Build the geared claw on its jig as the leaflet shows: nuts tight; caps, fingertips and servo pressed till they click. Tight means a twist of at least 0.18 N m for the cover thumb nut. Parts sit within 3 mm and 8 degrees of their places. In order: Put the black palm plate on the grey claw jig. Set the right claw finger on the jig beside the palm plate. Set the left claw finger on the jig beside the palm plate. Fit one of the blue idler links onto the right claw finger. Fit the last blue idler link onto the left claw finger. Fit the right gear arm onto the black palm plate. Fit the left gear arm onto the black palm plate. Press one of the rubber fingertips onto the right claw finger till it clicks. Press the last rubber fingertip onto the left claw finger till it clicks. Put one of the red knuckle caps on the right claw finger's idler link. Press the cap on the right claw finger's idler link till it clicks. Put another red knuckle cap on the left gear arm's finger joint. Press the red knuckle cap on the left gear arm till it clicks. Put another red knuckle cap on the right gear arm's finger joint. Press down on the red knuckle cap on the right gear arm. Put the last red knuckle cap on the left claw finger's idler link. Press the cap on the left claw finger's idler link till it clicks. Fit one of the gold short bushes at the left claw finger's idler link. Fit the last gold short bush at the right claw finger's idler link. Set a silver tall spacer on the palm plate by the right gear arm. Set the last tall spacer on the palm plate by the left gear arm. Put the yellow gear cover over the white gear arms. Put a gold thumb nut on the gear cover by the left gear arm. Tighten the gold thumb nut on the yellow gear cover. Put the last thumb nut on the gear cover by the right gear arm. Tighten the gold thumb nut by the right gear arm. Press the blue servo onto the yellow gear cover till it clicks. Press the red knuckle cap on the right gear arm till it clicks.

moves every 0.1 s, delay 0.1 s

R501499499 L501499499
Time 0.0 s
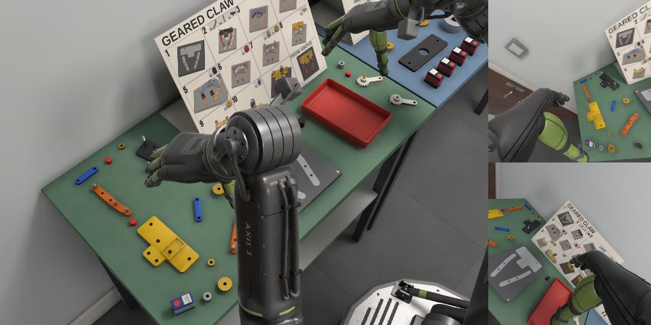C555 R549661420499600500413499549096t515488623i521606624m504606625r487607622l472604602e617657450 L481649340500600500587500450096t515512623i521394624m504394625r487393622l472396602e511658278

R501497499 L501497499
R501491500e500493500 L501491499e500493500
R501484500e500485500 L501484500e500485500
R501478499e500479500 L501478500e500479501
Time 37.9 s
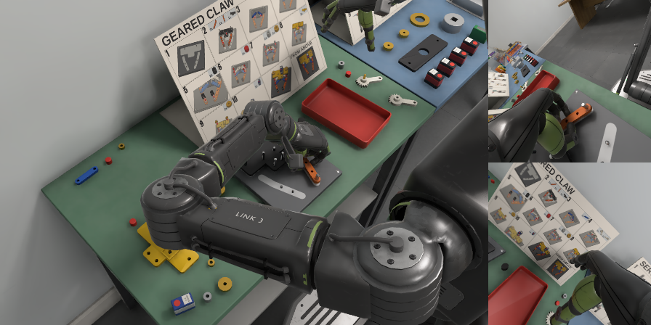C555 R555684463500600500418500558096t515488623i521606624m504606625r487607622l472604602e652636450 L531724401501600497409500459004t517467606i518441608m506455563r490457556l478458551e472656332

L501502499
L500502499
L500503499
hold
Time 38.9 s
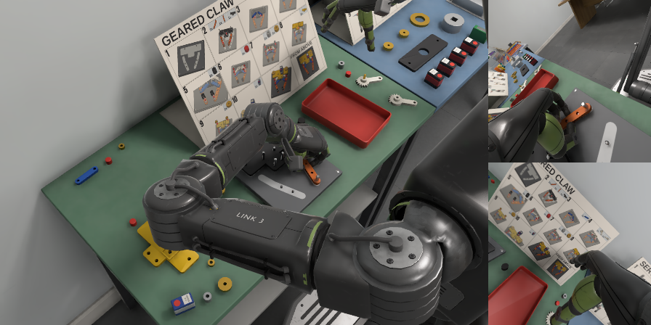C555 R555684463500600500418500558096t515488623i521606624m504606625r487607622l472604602e652636450 L531726401501600497409500459005t517467606i518440608m506455563r490457556l478458551e473657332

Lt500506501i499494499m500500501
Lt500506500i499493500m500501505r500501502l500501501
Lt500503499i500495500m500500506r500502506l501502505
Li500498500m500500506r500502504l500502504
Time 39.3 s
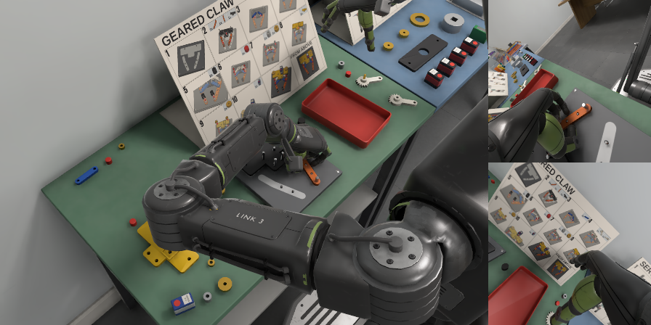C555 R555684463500600500418500557096t515488623i521606624m504606625r487607622l472604602e652636450 L531726401501600497409500459014t517474607i517433608m506456566r490457557l478459551e473657332

L499497498m500500506r500502506l501502506
L498488497m500501505r500501505
L494480493500502500500l501500504
L483482482501507500500r500500502l500500502
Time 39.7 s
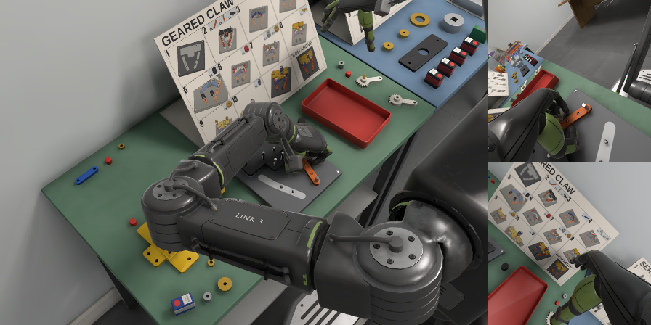C555 R555684463500600500418500558096t515488623i521606624m504606625r487607622l472604602e652636450 L531723400501600497409500460015t517474606i517432608m506457573r490460564l479461558e471655330

L474488472501511500500r500500501e488492475
L470494468500513500500r500500501e489494472
L468498467500514500500e491496473
L468500466500514499500e492497472
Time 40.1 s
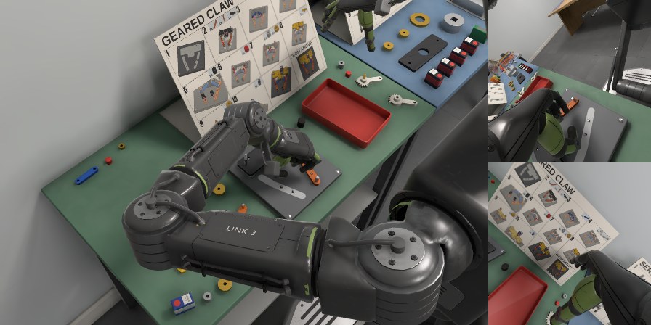C555 R555683463500600500418500558096t515488623i521606624m504606625r487607622l472604602e652636450 L521718390500600498404499473015t517474606i517432608m506457574r490460566l478461559e467653321

L468499466500514499500
L468499466500514500500
L468500467500513500500
L469501468500513500500
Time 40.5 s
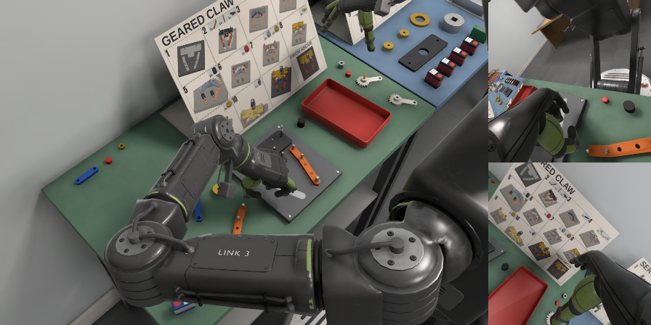C555 R555684463500600500418500558096t515488623i521606624m504606625r487607622l472604602e652636450 L505718374500600499400500496015t517474606i517432608m506457574r490460566l478461560e464651305

L472502470500512500500e498495482
L479506478500509500500e499496489
L486508486500506500500
L494505493
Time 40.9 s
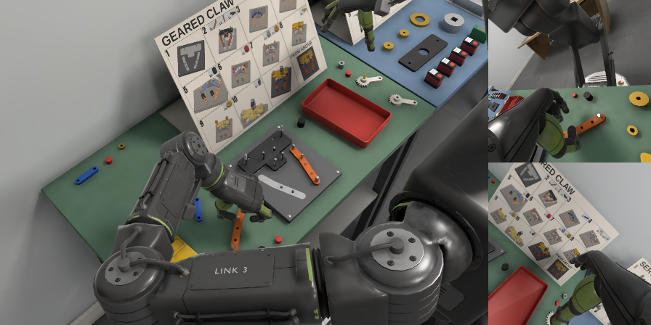C555 R555683463500600500418500558096t515488623i521606624m504606625r487607622l472604602e652636450 L495720363501600500401500511015t517474606i517432608m506457574r490460566l478461560e464650299

L499501497500501501500
hold
hold
L500504500
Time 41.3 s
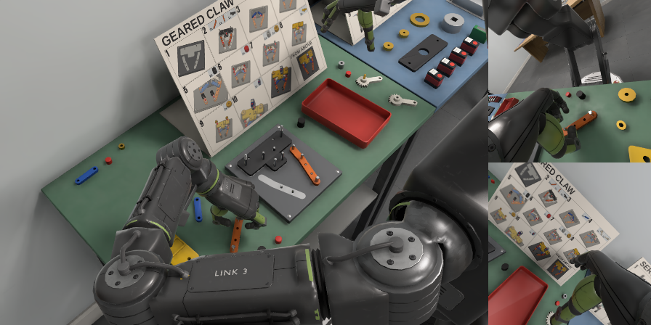C555 R555684463500600500418500558096t515488623i521606624m504606625r487607622l472604602e652636450 L493722362500600500401500514015t517474606i517432608m506457574r490460566l478461560e464650299

L500509501
L501511501
L501511500500501500500
L500511500
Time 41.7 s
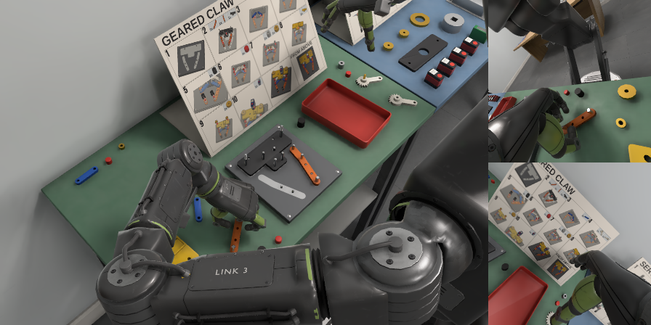C555 R555684463500600500418500558096t515488623i521606624m504606625r487607622l472604602e652636450 L493725362500600500401500514015t517474606i517432608m506457574r490460566l478461560e464652300

L500511500500500500500
L500509499
L501506499
hold
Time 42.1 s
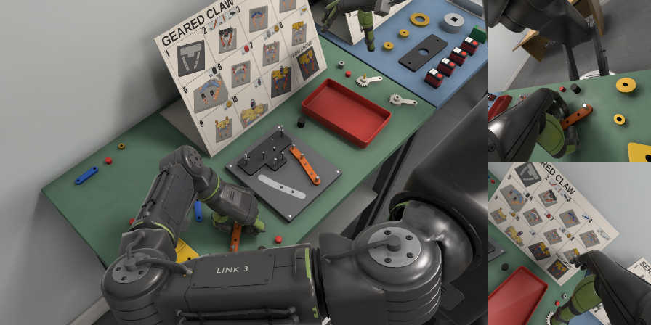C555 R555684463500600500418500558096t515488623i521606624m504606625r487607622l472604602e652636450 L493730362500600500401500515015t517474606i517432608m506457574r490460566l478461560e465655301

L500501499
hold
hold
Lt500495501i500504501
hold
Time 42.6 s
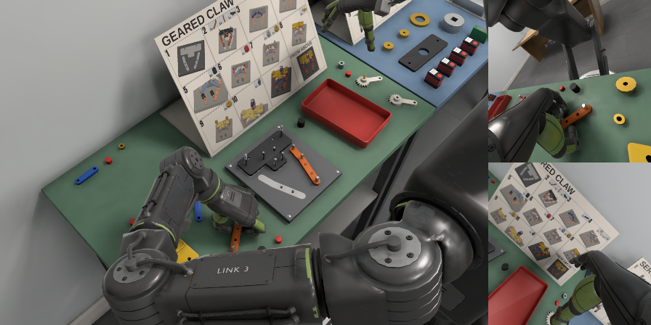C555 R555684463500600500418500558096t515488623i521606624m504606625r487607622l472604602e652636450 L493730362500600500401500515013t517473606i517433607m506457574r490460566l478461560e465655301

Lt500496500i500504500
Lt500498500i500505500
Lt500498500
Lt500502500i501504500
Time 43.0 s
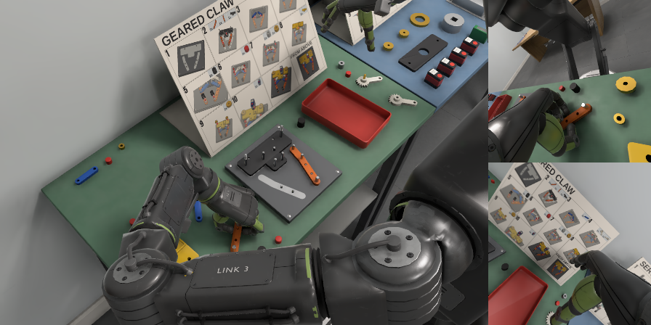C555 R555684463500600500418500558096t515488623i521606624m504606625r487607622l472604602e652636450 L493730362500600500401500515007t517469606i518439607m506457574r490460566l478461560e465655301

Lt500503500i501504500
Li501504500
Li500504501
Li500504501
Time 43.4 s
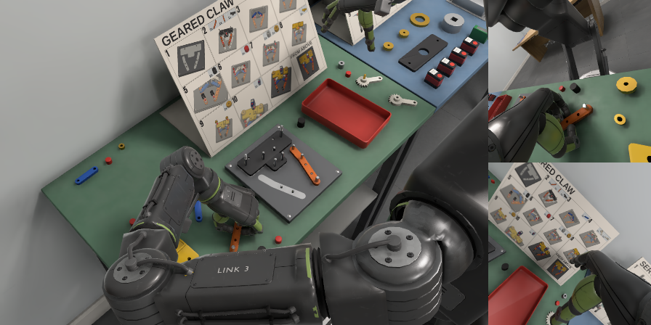C555 R555684463500600500418500558096t515488623i521606624m504606625r487607622l472604602e652636450 L494730362500600500401500515007t517472606i519442607m506457574r490460566l478461560e465655301

Lt500499500i499500500
Lt500496499i500501499m500500499r500500499l500500499
Lt500495498i500502498m500500497r500500497l501500497
hold
Li501505499m500500497r500500497l501499497
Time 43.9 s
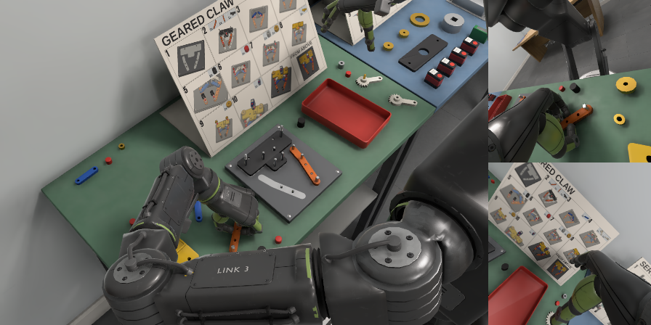C555 R555684463500600500418500557096t515488623i521606624m504606625r487607622l472604602e651636450 L493730362500600500401500515005t517469606i518442607m506457572r490460564l479461558e465655301

Lt500497499m500500497r500500497l501499497
Lm500500497
Lm500500497r500500497l500500498
hold
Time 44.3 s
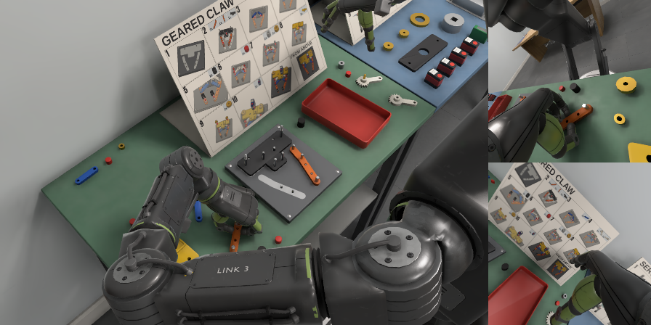C555 R555684463500600500418500558096t515488623i521606624m504606625r487607622l472604602e652636450 L493730362500600500401500515004t518469606i519442608m506457568r490460561l479460554e465655301

L501496499m500500497r500499497l500500498
L503486501
L505480505500495500500
L509484508500487500500m500499498r499499498l500499499e498492497
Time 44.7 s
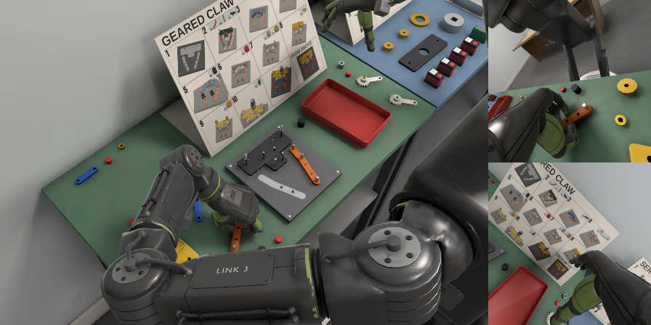C555 R555684463500600500418500558096t515488623i521606624m504606625r487607622l472604602e652636450 L494728363500600500401500515004t518468606i519442608m507457565r490459558l479460553e465654301

L514490512500479500500
L517493516499472500500
L520496518499469500500i501506497m500499499r500498499l500499499
L521497520500469500500
